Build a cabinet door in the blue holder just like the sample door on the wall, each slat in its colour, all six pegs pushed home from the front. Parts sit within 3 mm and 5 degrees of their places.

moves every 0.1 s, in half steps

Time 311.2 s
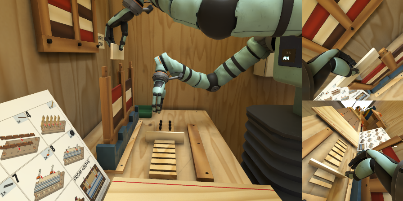C514 R509556429499600499469499405015t512525604i517553605m504553605e577535481 L474495410500600500600500491004t512469605i518452605m503453604e537482352

R529548483502464498500e504516478
R521544485502472498500e503512482
R514538490500484498500e503512484
R509522495500492498500
R504504499500498500500
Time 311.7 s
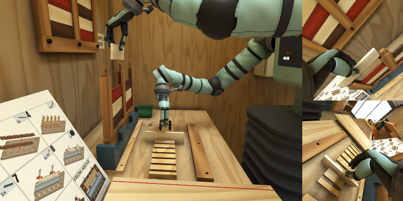C514 R514567426500600500491500400015t512525604i517553605m504553605e579539477 L474495410500600500600500491004t512469605i518452605m503453604e537482352

hold
hold
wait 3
L505498497
hold
hold
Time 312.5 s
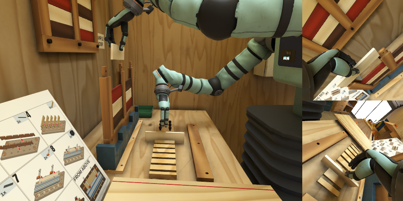C514 R514567426500600500490500400015t512525604i517553605m504553605e579539477 L474495410500600500600500491004t512469605i518452605m503453604e537482352

hold
R502514498 L492500499503502494500
R500530498 L480502499504502489500
R500534498 L480504497504502490500
R502532498 L488506498503502494500
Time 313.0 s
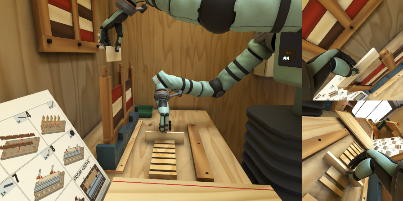C514 R514574426500600500491500400015t512525604i517553605m504553605e580541475 L470497410506600502599494489004t512469605i518452605m503453604e538478354

R502526498 L494508497503502496500
R502518498 L498510498
R502508498 L503514496
L505520497
R502498498 L503524496
